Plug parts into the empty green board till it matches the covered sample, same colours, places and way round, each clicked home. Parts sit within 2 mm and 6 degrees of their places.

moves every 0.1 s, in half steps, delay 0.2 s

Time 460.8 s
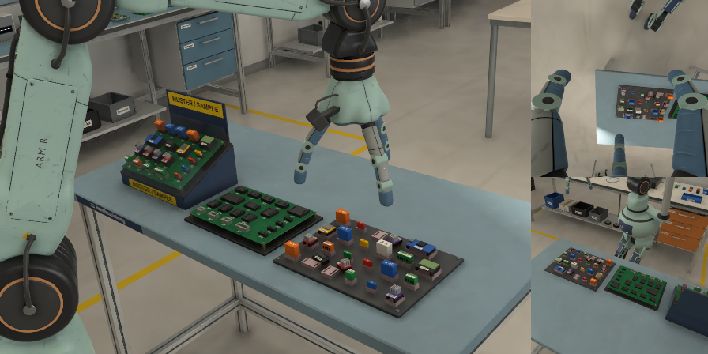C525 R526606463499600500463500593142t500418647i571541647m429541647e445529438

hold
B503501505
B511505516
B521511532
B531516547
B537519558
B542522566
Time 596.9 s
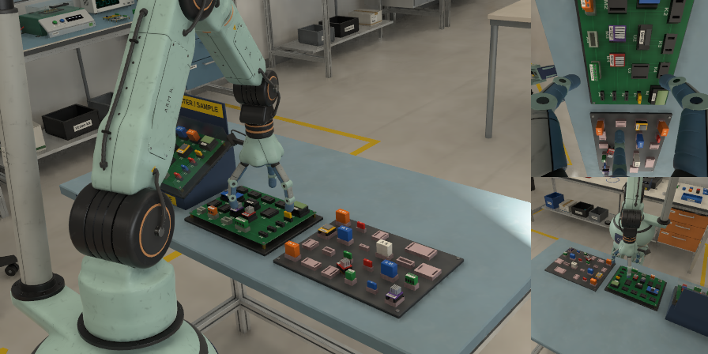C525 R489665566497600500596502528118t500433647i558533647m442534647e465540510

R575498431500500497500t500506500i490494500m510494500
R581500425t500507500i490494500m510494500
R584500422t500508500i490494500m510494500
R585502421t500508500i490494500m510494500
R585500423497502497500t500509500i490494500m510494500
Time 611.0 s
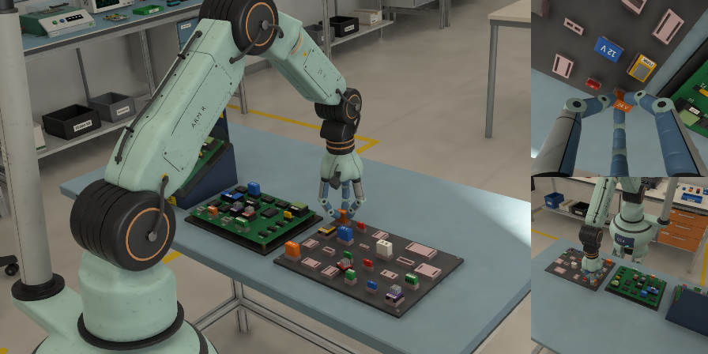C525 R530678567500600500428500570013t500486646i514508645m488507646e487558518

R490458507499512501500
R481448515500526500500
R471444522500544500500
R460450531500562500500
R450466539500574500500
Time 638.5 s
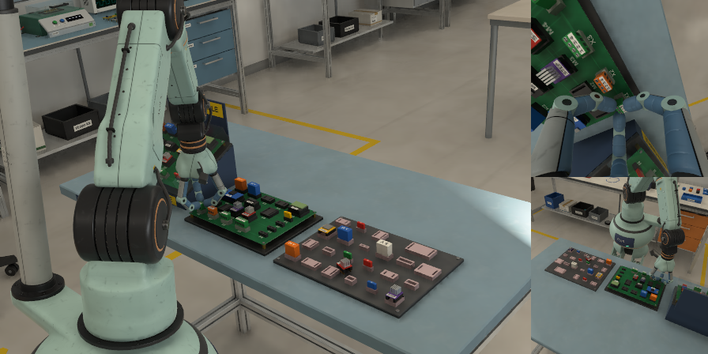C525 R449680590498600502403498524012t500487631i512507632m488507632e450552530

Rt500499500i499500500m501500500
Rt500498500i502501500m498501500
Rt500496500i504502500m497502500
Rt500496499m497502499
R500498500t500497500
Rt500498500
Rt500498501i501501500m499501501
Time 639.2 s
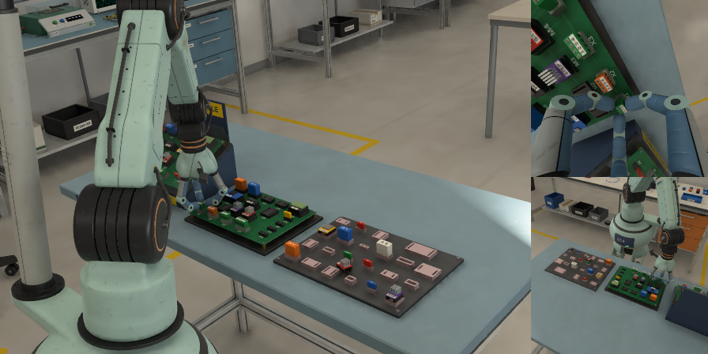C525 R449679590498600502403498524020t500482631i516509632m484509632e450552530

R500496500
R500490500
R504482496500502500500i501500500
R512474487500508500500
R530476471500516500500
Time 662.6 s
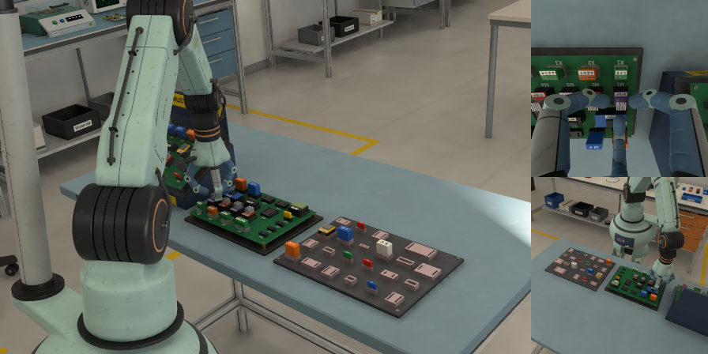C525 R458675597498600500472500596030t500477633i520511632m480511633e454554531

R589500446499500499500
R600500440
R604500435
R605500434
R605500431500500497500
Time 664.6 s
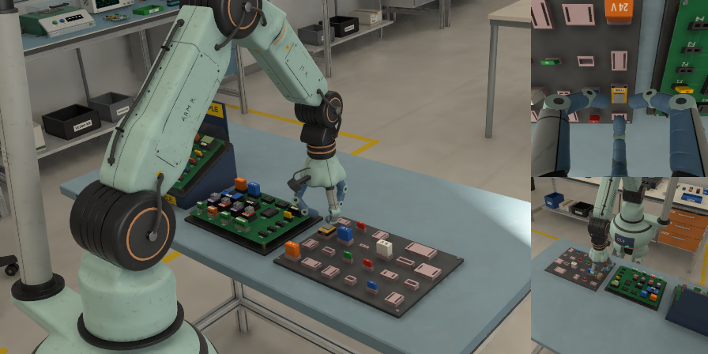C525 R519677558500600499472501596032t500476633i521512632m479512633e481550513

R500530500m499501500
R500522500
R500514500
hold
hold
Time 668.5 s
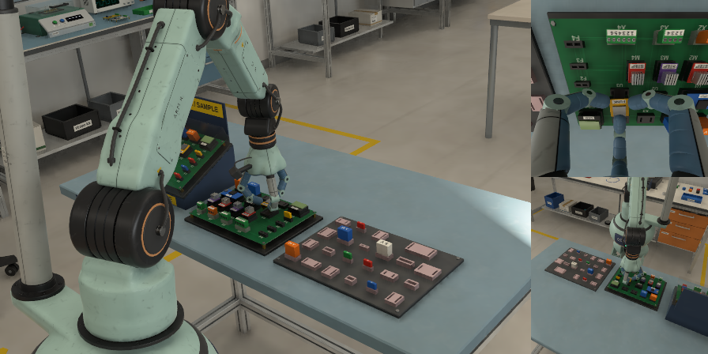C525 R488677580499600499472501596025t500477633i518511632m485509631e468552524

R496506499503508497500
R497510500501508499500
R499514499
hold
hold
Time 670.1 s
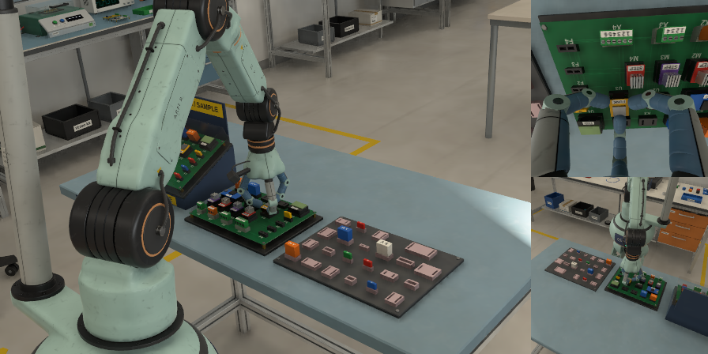C525 R488679580501600501477499597025t500477633i518511632m485509631e468552525

R500524500
R500530500
R500526500t500510495i489493493m509494495
R500522500
R500508500
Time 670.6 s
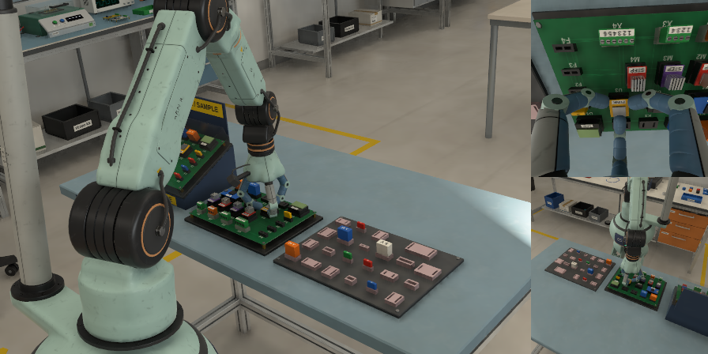C525 R488681580501600502476499597026t500476632i518511631m485509630e468553526

R500496500
R500494500
Rt500509495i490494494m507495496
Rt500510495i489493493m508495495
Rt500511494m509494494
Rt500508496i492494495m507496496
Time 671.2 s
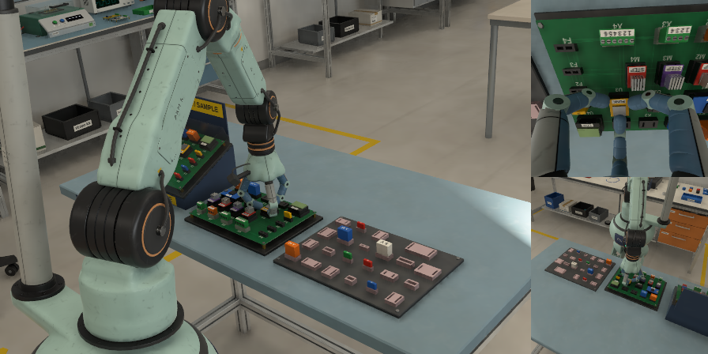C525 R488680580501600501476500597025t500477634i518511633m485509631e468553525

Rt500503498i497498498m502498498
Rt500499500i501500500m499500500
Rt500496500i503502500m497502500
Rt500494500i505503500m495503500
Ri505503500m491505501
Rt500499499i504501500m490505501
Rm489506502
Rm488506503
R504488504t500501500m488506503
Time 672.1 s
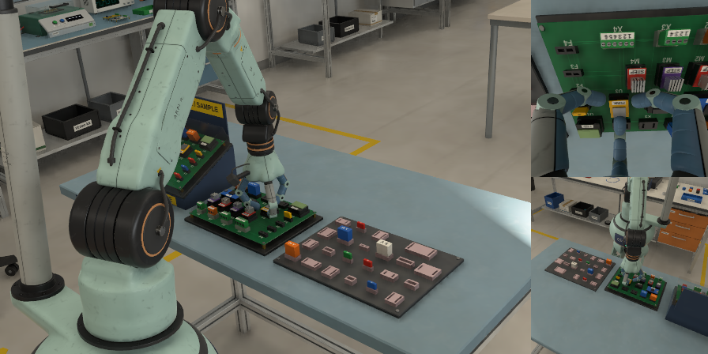C525 R487681580501600500476500597035t500471633i523514633m482511630e468553525

R504478504m487506503
R503464503m492504502
R504456498m502499500
R517452494m505497499
R532458486m505497499
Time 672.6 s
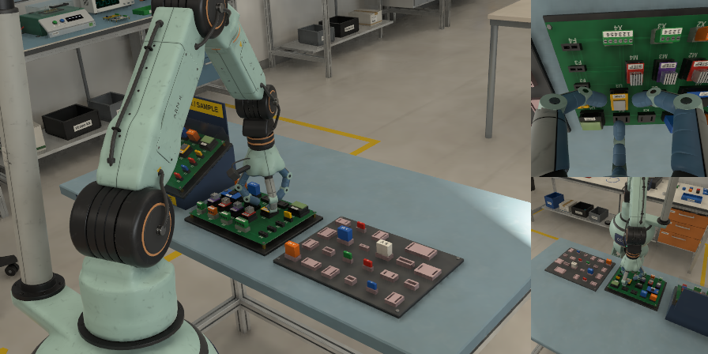C525 R488675580501600501476499597044t500472633i524514633m470517634e467549522

R546474480
R552488480m502499500
R536498485
R518502492
hold
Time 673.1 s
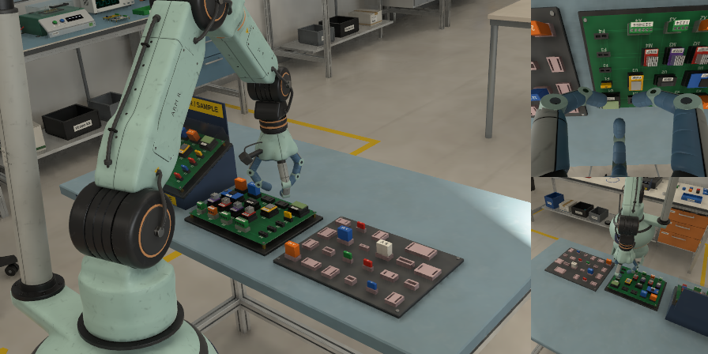C525 R498667576501600501476499597039t500472633i524514633m476514633e470547517

R501502501
hold
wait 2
Rt500494506i506503506m494503506
Rt500481512i520512514m480512514
Rt500461514i532518514m468519514
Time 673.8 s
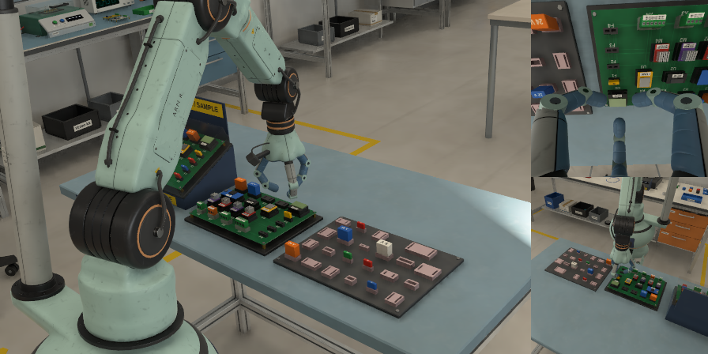C525 R500668576501600501476499597039t500472633i524514633m476514633e470547517

Rt500459508i535521507m464521507
Rt500470501i524514501m476514501
Rt500483498i516509498m484509498
hold
hold
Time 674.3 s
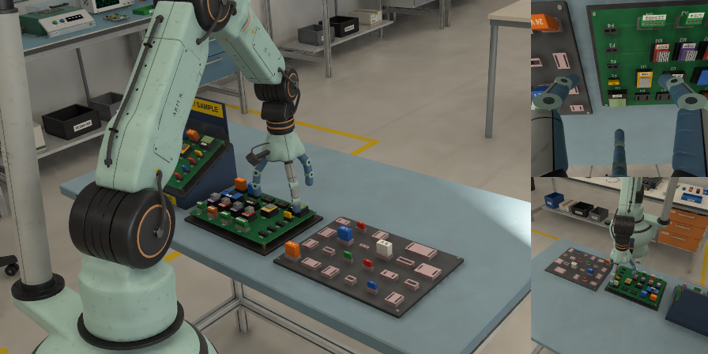C525 R500667576501600501476499597135t500423648i565538648m435538648e470547517

hold
R501494499500502500500t500506500i495497500m505497500
R506488497500504500500t500513500i490494500m511494500
R517490494500512500500t500512500i490495500m510494500
R531494488500522500500t500509499i491495499m509495499
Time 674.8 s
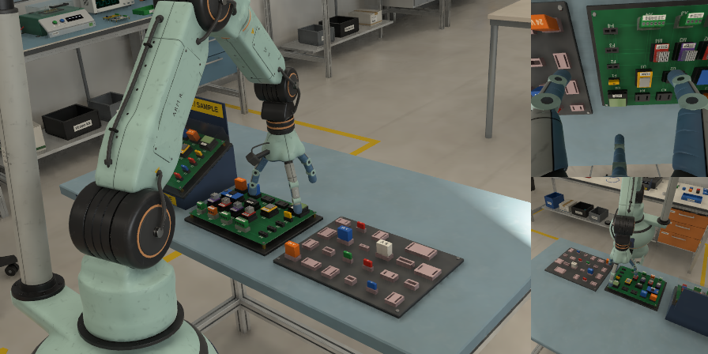C525 R500667576501600501477499597139t500422647i567539647m433539647e470546516

R547498481499536501500t500505500i491495500m510495500
R561500475499546501500t500504500i490494500m510494500
R575502469500554500500t500505500i490494500m510494500
R584500466500560500500t500507500i490494500m510494500
R585500464499562501500t500508500i490494500m510494500
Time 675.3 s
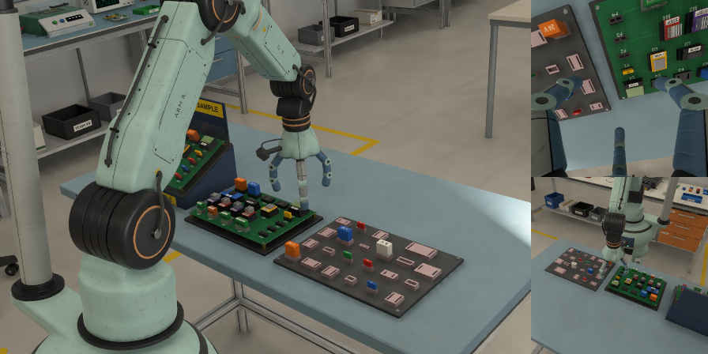C525 R512666571500600500508500600106t500436647i551530647m449530647e476548514

R582500467499562501500t500509500i490494500m510494500
R574504470499554499500t500509500i490494500m510494500
R561508475499544499500t500508500i490494500m510494500
R542520484499530499500t500508500i489494500m511494500
R526530489500520500500t500511500i489494500m511494500
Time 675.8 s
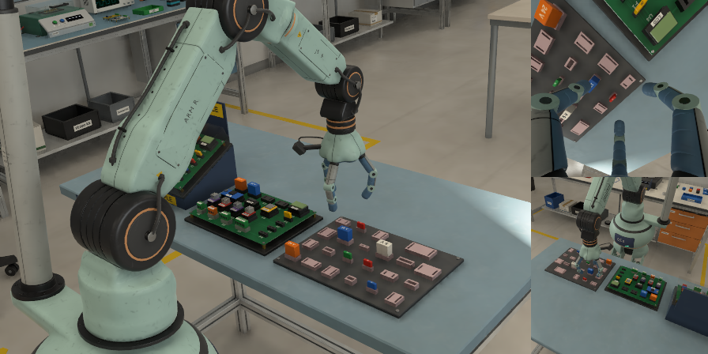C525 R533666562499600499559501581073t500449647i536521647m464521647e486552512

R514530494501512499500t500512500i489494500m511494500
R504520498t500512500i489494500m511494500
R500510500t500513500i495497500m506496500
Rt500513500i495497500m505497500
Rt500513500i496498500m503498500
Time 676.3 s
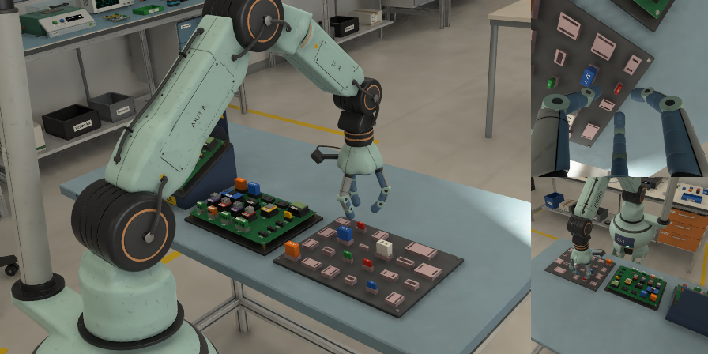C525 R538672560500600499569501572038t500466647i520512647m480512647e489556513

Rt500502499i495497498m505497498
Rt500505497i490494495m510494495
Rt500504499i497498499m503498499
Rt500509498i493496497m506496497
Rt500511496i489494494m510494494
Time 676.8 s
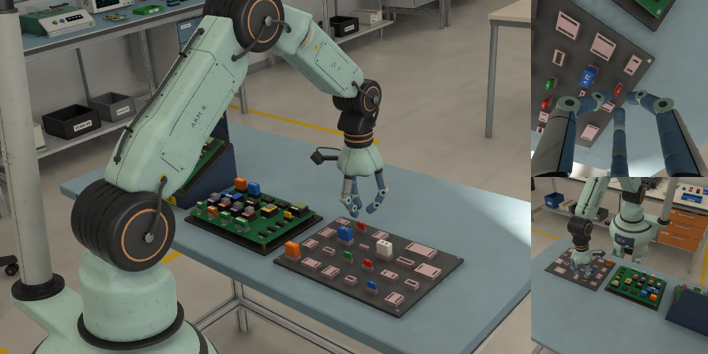C525 R539672560500600499569501572015t500479645i512507644m489506644e489556513

Rt500499501i505503502m495503502
Rt500495503
hold
hold
R500514500
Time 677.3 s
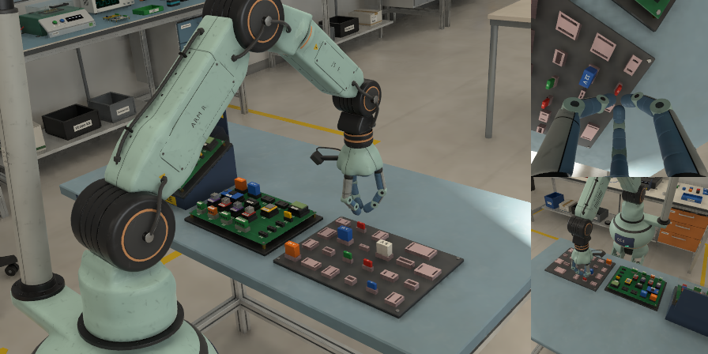C525 R539672560500600499569501572016t500483646i513508645m486508645e489556513

R500528500499500501500
R500536500
R500534500
R500526500
R500516500
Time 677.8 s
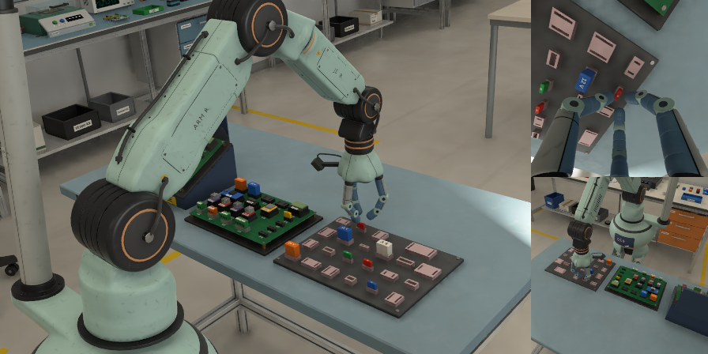C525 R539678560499600499569502572020t500482647i516509646m484509646e492559515

hold
hold
hold
R500504500
R500506500
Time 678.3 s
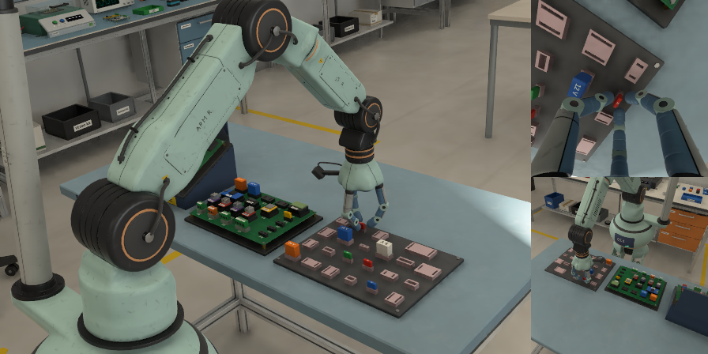C525 R539681560499600499569501572020t500482647i516509646m484509646e492560516

hold
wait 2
Rt500505500i497498500m503498500
hold
Rt500505500i496498500m504498500
Rt500505500i496498500m504498500
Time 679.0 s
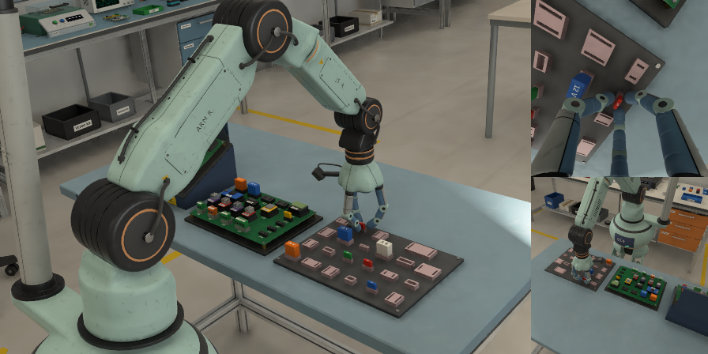C525 R538682560499600499569501572015t500486647i514508646m486508646e492561516

Rt500505500i496498500m504498500
Rt500501500i500499500m501500500
Rt500508495i490494494m510494494
Rt500516490i480488486m520488486
Rt500522486i475485480m525484480
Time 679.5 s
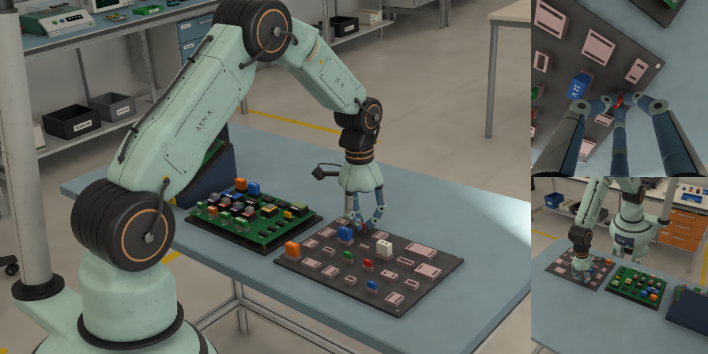C525 R538682560499600499569501572008t500489647i510507646m490507646e492561516

Rt500522486i482486485m519485484
R500496500
R499488501i482486486m518485485
R493476502i483485486
R480464504
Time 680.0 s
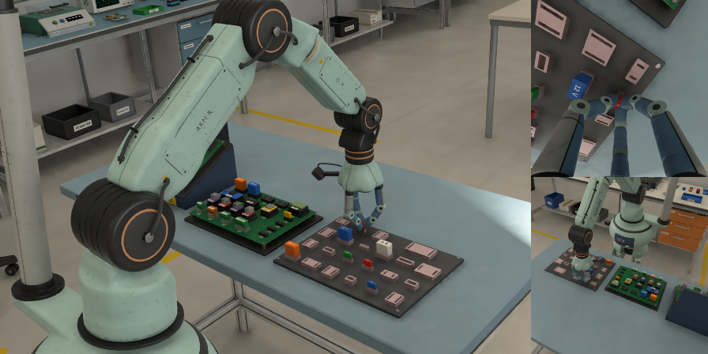C525 R538681560499600499569501572001t500490646i505505644m494505644e492560516

R456460506
R430468511499500501500t500521487i480486483m520486483
R404480518
R386490520497500503500
R382496518
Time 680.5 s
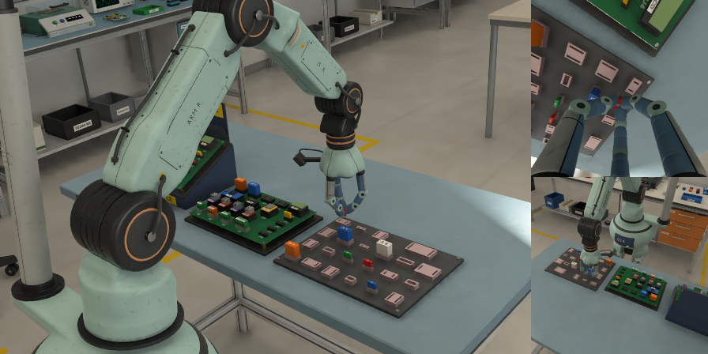C525 R523672563499600499569502572001t500490646i505505644m494505644e482551514

R386498517497500503500
R406502513
R435506511
R461512507
R483516503
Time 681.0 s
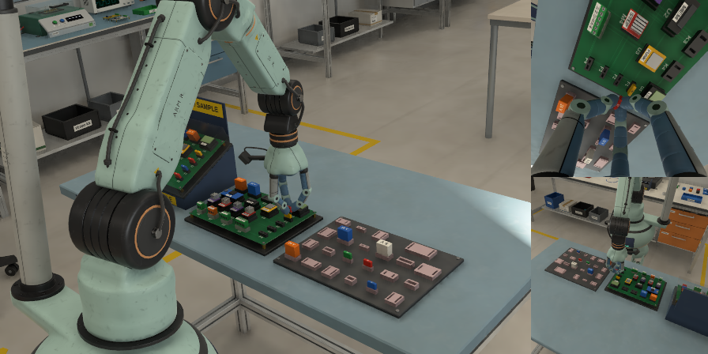C525 R497672566498600497569504572001t500490646i505505644m494505644e471546516

R497514500
hold
R500502500
hold
R500500500
hold
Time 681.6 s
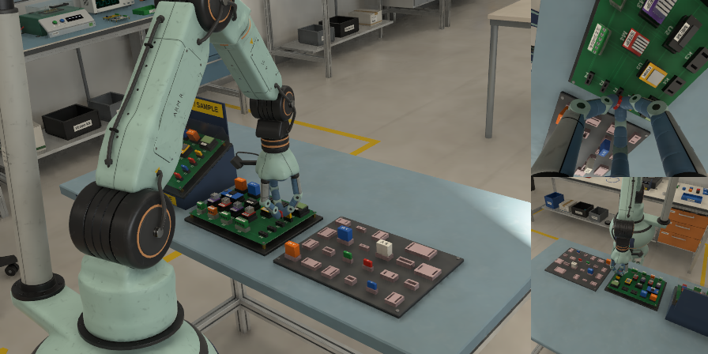C525 R495675567498600497569504572001t500490646i505505644m494505644e470547517

hold
R499502501
R499506501
R499510501
R500512500
R500508500
hold
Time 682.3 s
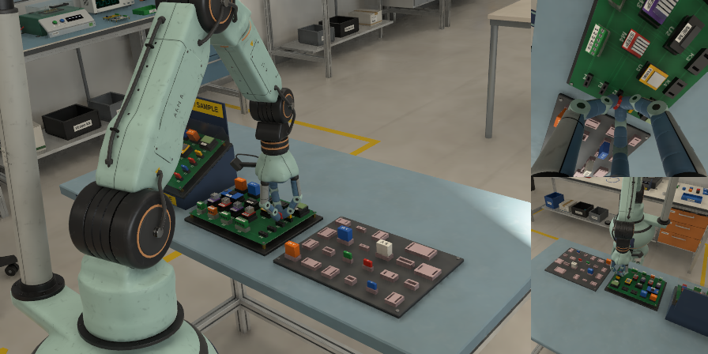C525 R495677567498600497569504572001t500490646i505505644m494505644e471548518

hold
hold
hold
R500502500
R500504500
R500510500
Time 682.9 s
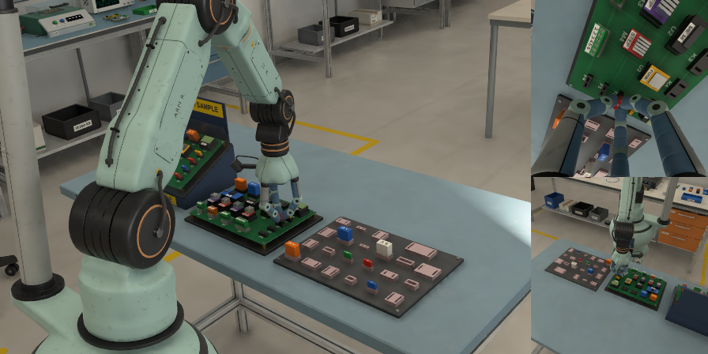C525 R494677567498600496569504572001t500490646i505505643m494505644e471548518

R501514501
R501518501
R500520500
hold
hold
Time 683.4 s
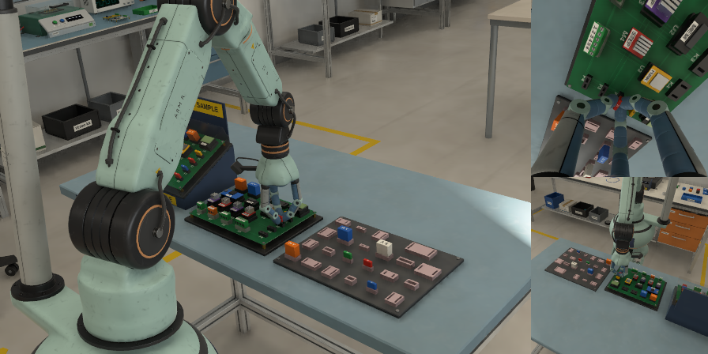C525 R494679567498600497569504572000t500490646i505505643m495505643e471549519

R500504500
R500496500
R500494500i480487484m520487484
Ri480486484
Rm520486484
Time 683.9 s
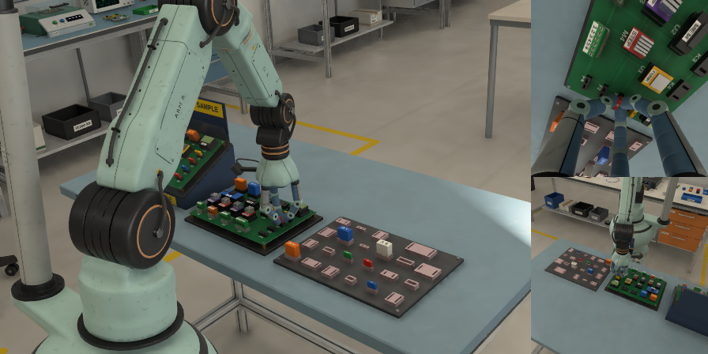C525 R494679567498600496569504572001t500490646i505505643m495505643e471549519

hold
Rt500516491i484489488m516489488
Rt500506497i494496496m506496496
Rt500499500i501500500m499500500
Rt500497500i503501500m497502500
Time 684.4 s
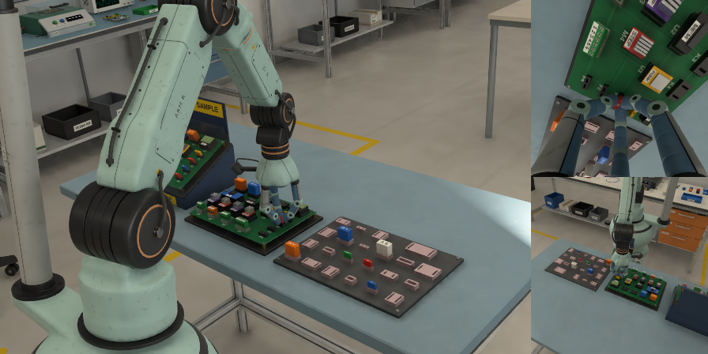C525 R494678567498600496569504572001t500490646i505506644m494506644e471549519

R500498500t500496500i504502500m496502500
Rt500490499i510504501m491504501
Rt500491500i511504502m490504502
Rm492503502
hold
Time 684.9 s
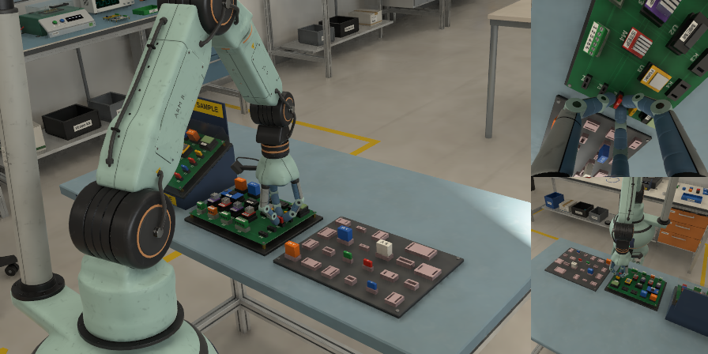C525 R495678567498600497569504572018t500481646i513509645m487509645e471549519

Ri502501501m497501501
R500500500
R500492500
R503484500
R511470494499504499500
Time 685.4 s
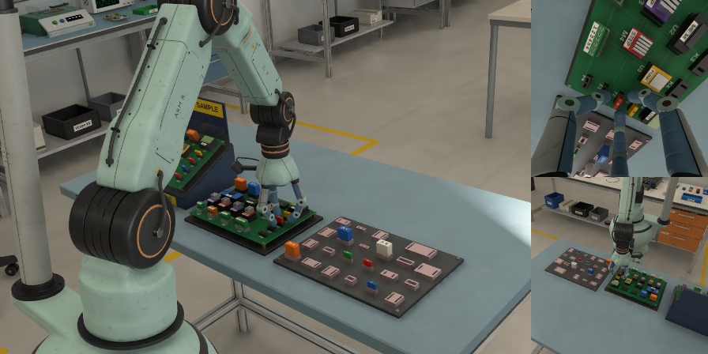C525 R495677567498600497569504572029t500477646i519512647m481512647e471548518

R524462486499510499500
R547466476501522499500
R571478462501532499500
R592488451501538499500
R601498447500544497500
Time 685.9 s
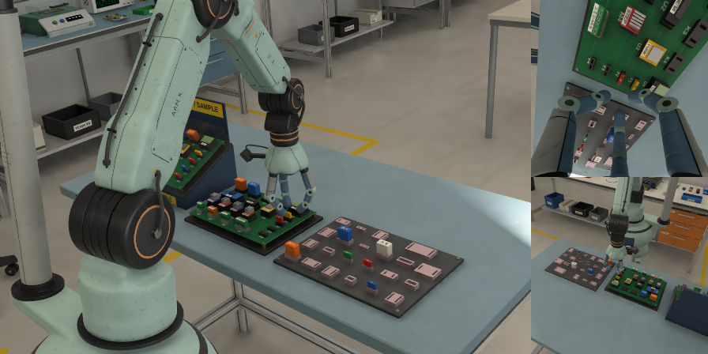C525 R504669562498600497579503561029t500477646i519512647m481512647e473545512

R593506450500542497500
R579512456500534497500
R557514468501524499500
R533516482501516499500
R515510492
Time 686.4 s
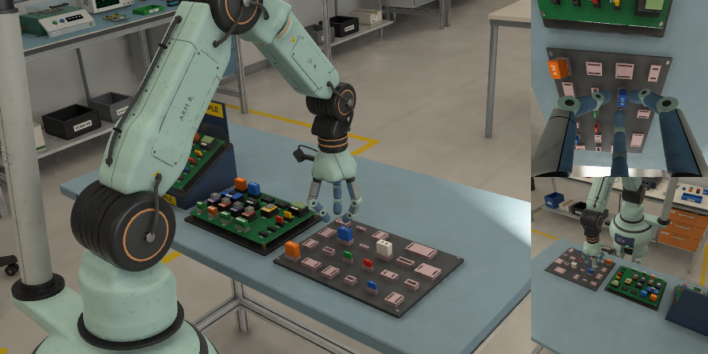C525 R527671550498600499595502531029t500477646i519512647m480512647e483547507

hold
R500500500
hold
hold
R500510500
R500520500500500497500
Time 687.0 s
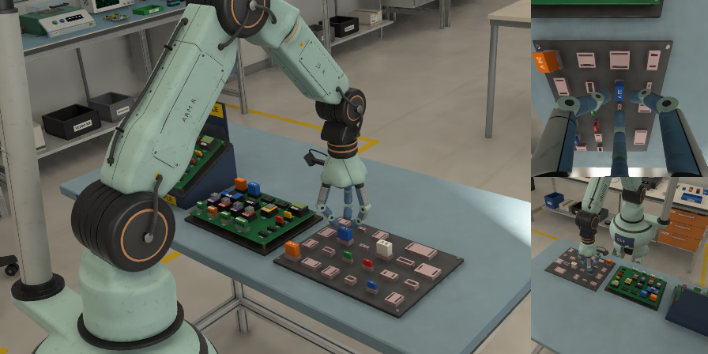C525 R529672549499600499596501528029t500477646i519512647m480512647e484548507

R499524499
R497522500
R500516500
R501510501
hold
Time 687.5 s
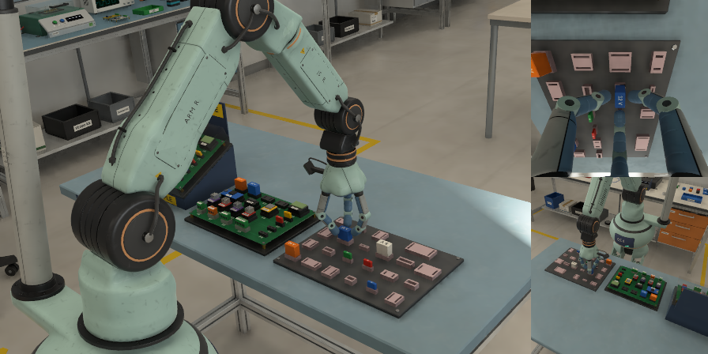C525 R529678549500600499596500528029t500477646i519512647m480512647e486550509

R500502500
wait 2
Rt500505500i496497500m504497500
hold
Rt500505500i496497500m504497500
Rt500505500i495497500m505497500
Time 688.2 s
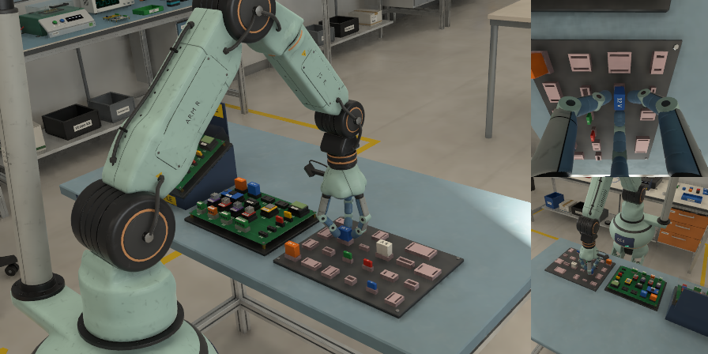C525 R529678549500600499596500528023t500481647i517510647m483510647e486551510

Rt500505500m505497500
Rt500501500i499499500m501500500
Rt500506497i492495495m508495495
Rt500512493i484491490m516491490
R500500500t500516491i479488486m520488487
